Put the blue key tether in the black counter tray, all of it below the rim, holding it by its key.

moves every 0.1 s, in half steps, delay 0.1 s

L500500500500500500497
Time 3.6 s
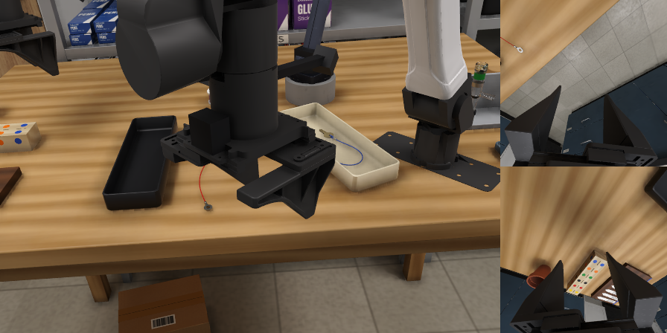C532 R400571453502600500568499427075 L502573346500600502569501428075

L501500507498510501500
L501498517494526505492
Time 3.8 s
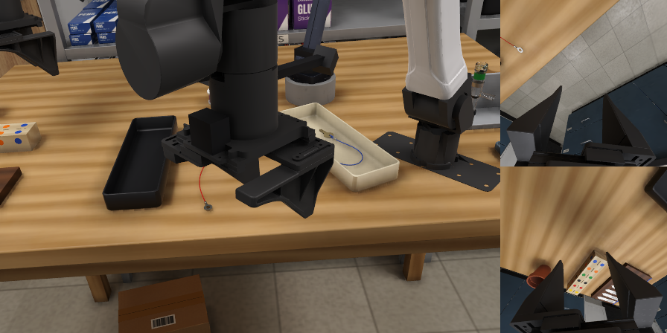C532 R400571453502600500569499427075 L502573346500600502569501428072

L510498546492550506500
L521492584492572506492
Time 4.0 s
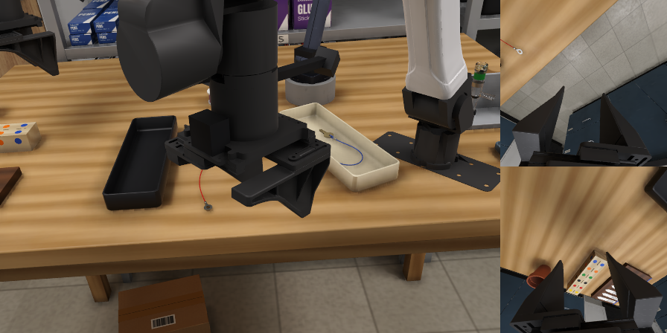C532 R400571453502600500569499427075 L502574347500600502566501425064

L528486615492588506500
L534486631492598506492
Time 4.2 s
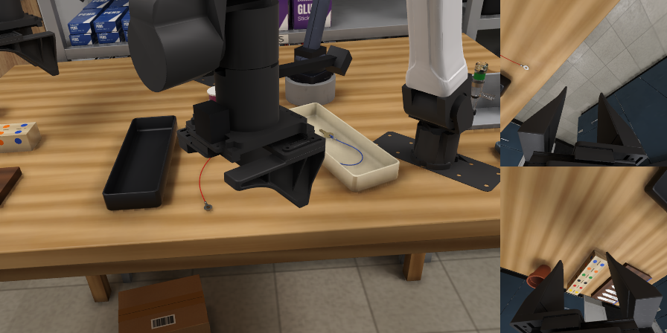C532 R400571453502600500569499427075 L504574354500600502554501416056

L542492640495600504500
L550498641496600501491
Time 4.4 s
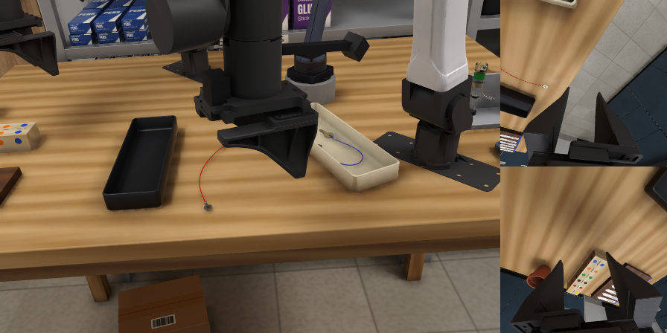C532 R400571453502600500569499427075 L506573365499600501532501405048

L557498643497598500500
L564494642499596496492
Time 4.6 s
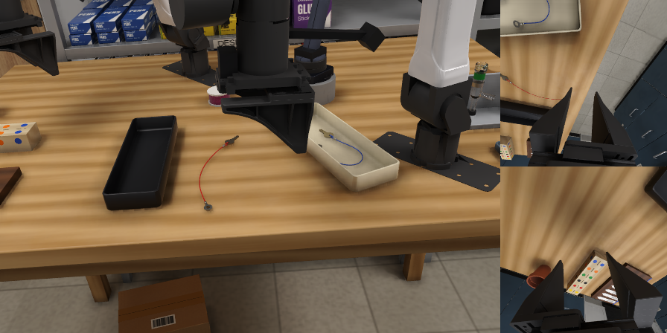C532 R400571453502600500569499427075 L510573377499600501508501400039

L567494642499594496500
L565498639496594495497
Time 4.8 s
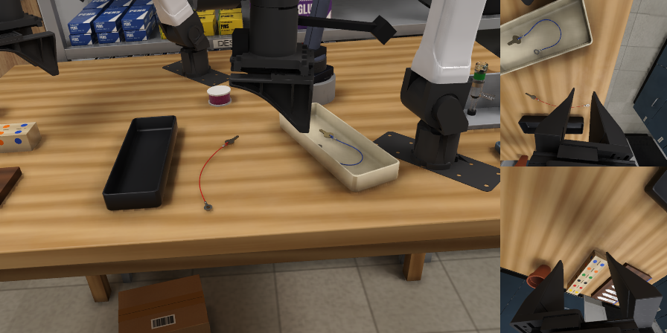C532 R400571453502600500569499427075 L514572388498600501484501401031

L557512640497592500500
L546528642497588505500
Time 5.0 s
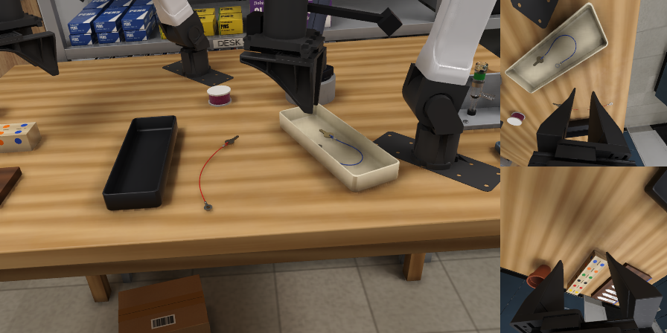C532 R400571453502600500569499427075 L518572399498600501459501409028

L535542632497582505500
L527556616497576503500
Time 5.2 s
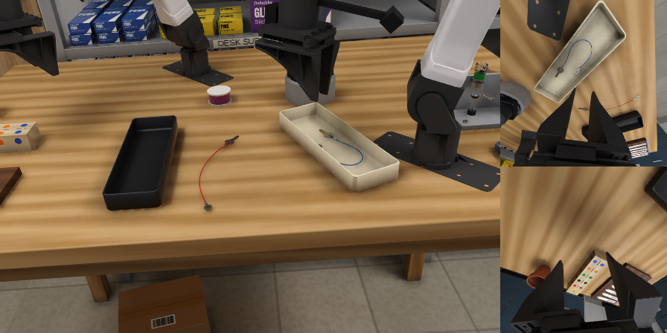C532 R400571453502600500569499427075 L522574410499600502437501422028

L519556588496564501500
L518554558493548498500
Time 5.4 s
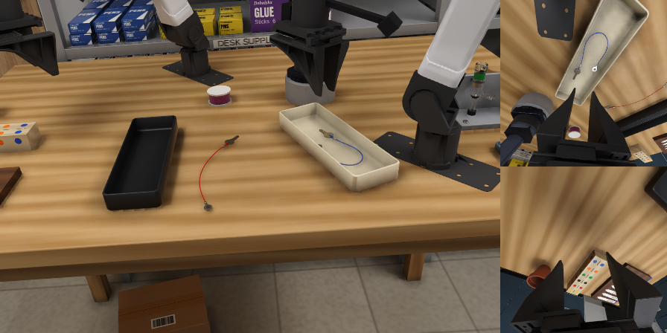C532 R400571453502600500569499427075 L525577420499600502422500438028

L513542534493532498500
hold
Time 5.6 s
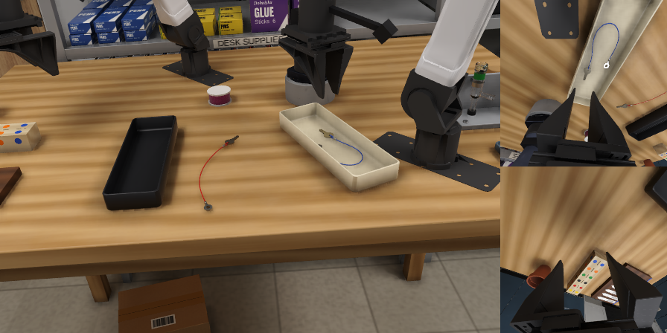C532 R400571453502600500569499427075 L527581424501600501415501448028

hold
hold
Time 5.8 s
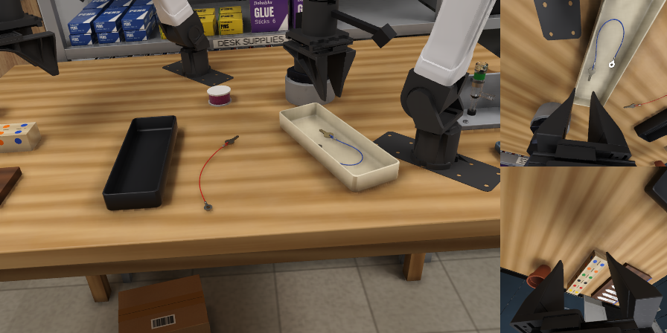C532 R400571453502600500569499427075 L528582426501600500413501451028

L496510495498502501500
L494516492500504500500
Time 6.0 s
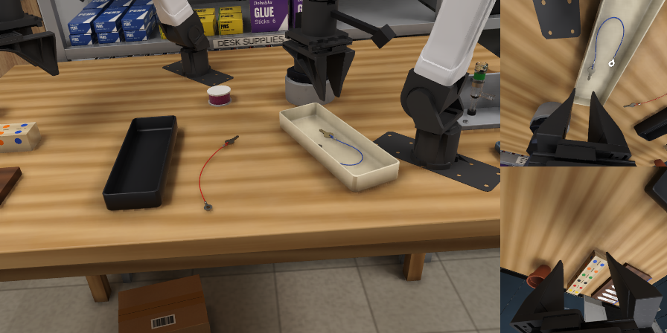C532 R400571453502600500569499427075 L527582426500600500413500451028

L490524488503506497500
L486538480503508495500
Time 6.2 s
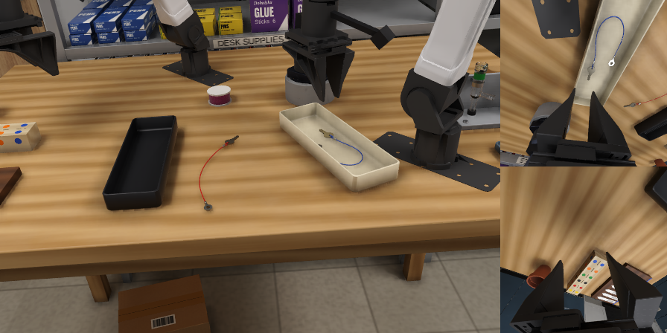C532 R400571453502600500569499427075 L527583426500600501413501451028

L484550474
L488562476502506493500
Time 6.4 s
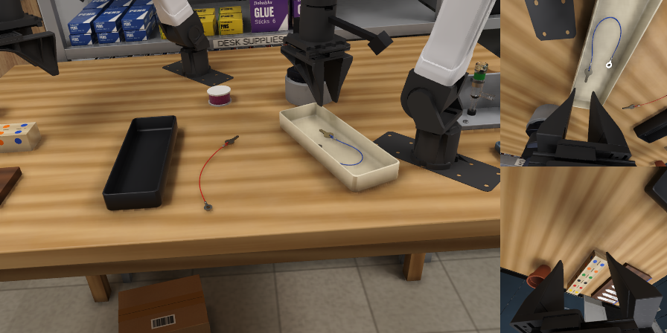C532 R400571453502600500569499427075 L526585424501600501412501452028

L493570482502504493500
L497566490
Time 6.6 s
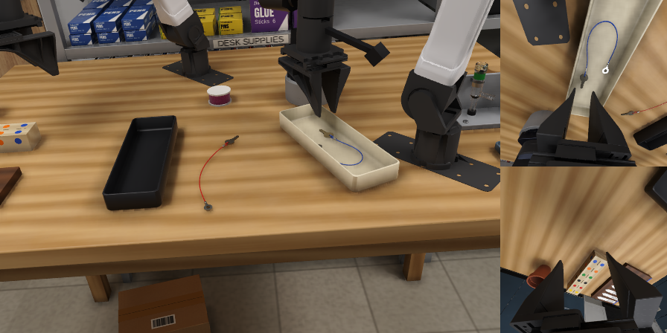C532 R400571453502600500569499427075 L526589422503600500412503452028

L499558496503502497500
L500546500503502497500
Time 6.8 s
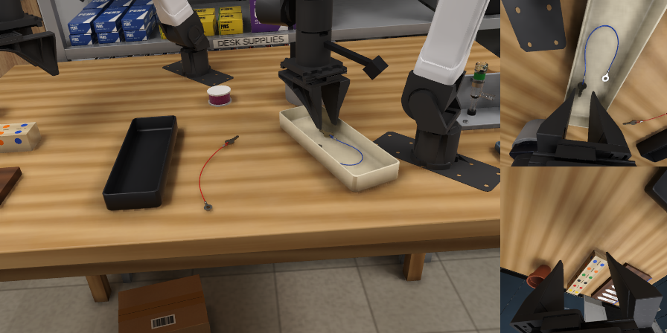C532 R400571453502600500569499427075 L526593420505600499412504452028

L504534502
L504524502502502496500
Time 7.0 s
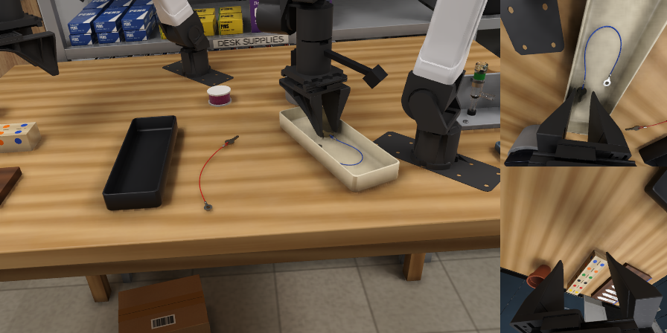C532 R400571453502600500569499427075 L526596420505600500412505453028

hold
L504514502
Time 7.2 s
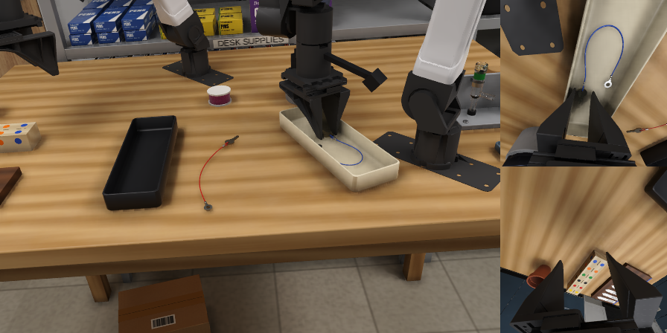C532 R400571453502600500569499427075 L526597420505600500412505453028

hold
L504514502500500497472
hold
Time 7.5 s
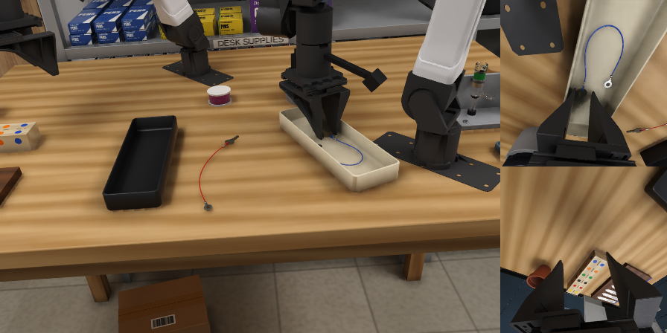C532 R400571453502600500569499427075 L526597420505600500412505453028

hold
hold
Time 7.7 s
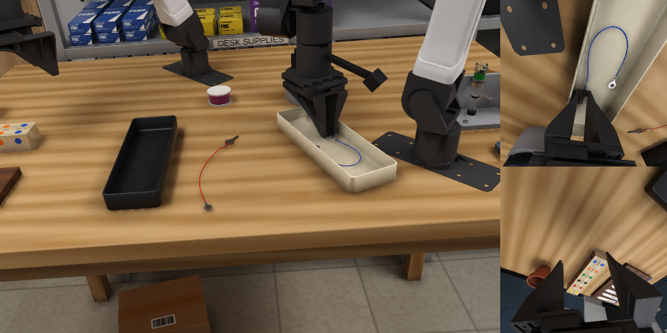C532 R400571453502600500569499427075 L526597420506600500412505453016

hold
hold
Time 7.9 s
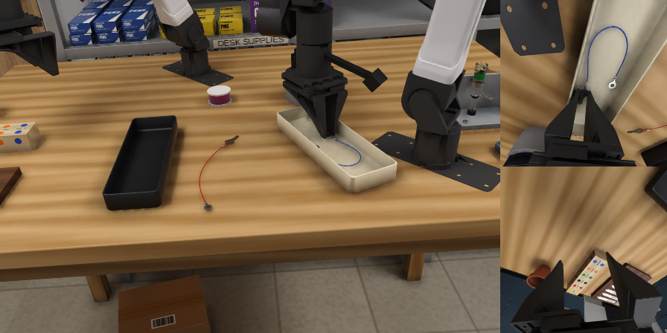C532 R400571453502600500569499427075 L527597420506600500412505453016

L505494496
L509472492499500496500
L517448489498500494500
L521424488496500493500
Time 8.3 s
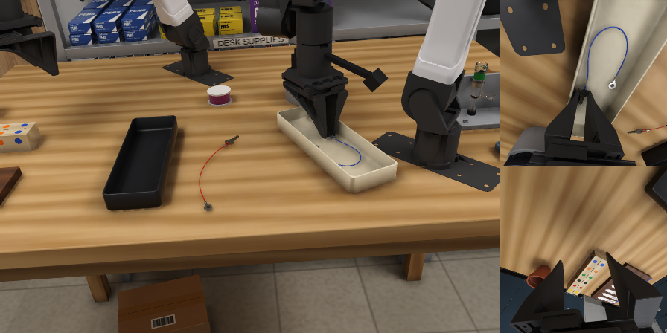C532 R400571453502600500569499427075 L527597420507600499412506453016

L515396490498502494500
L512380490498504494500
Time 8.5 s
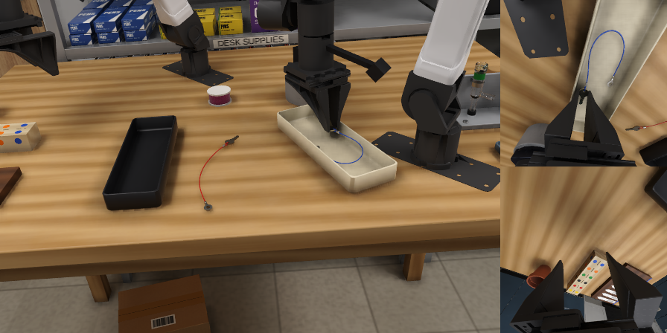C532 R400571453502600500569499427075 L528592419508600499412506453016

L500374487495506491500
L484376487494510490500
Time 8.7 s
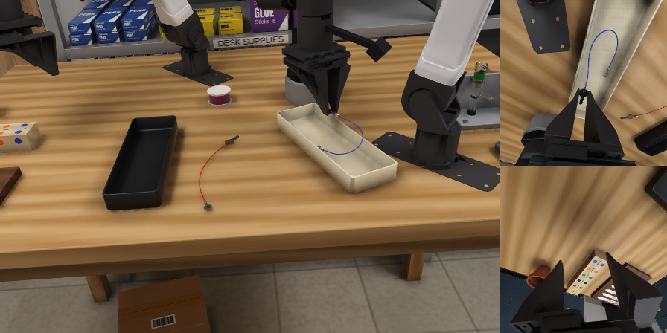C532 R400571453502600500569499427075 L527583419507600499412506453016

L458390488495514494500
L433408489496516495500
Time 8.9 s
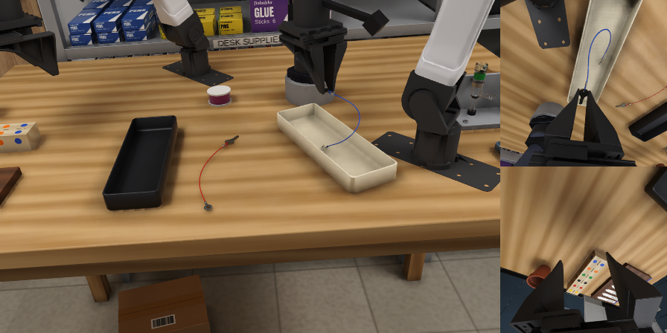C532 R400571453502600500569499427075 L524574420506600499411505455016

L403436487497522500500
L375456485500526506500
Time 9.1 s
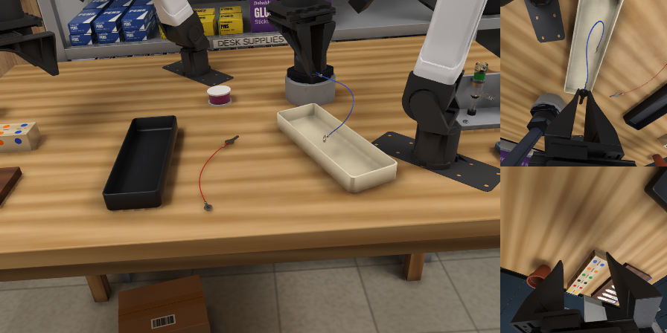C532 R400571453502600500569499427075 L519567420506600500410505457016

L345476484502530512500
L324490483504532517500
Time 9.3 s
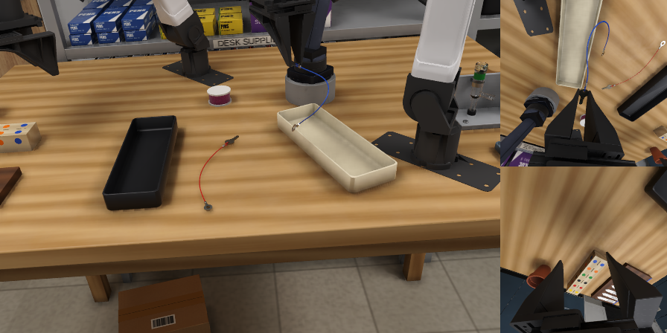C532 R400571453502600500569499427075 L510564420505600500408504460016

L320500484503534519500
L324506486501534517500
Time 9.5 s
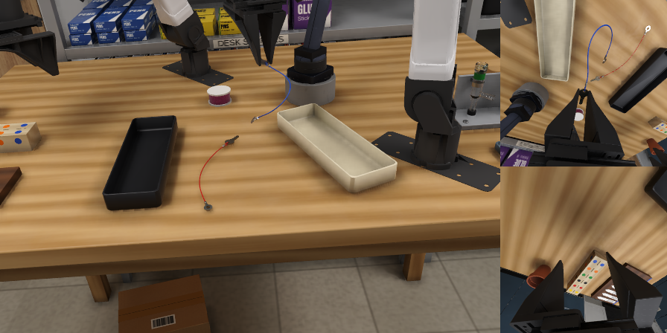C532 R400571453502600500569499427075 L498563419502600502407502464016

L334512488500532516500
L345518487501530510500
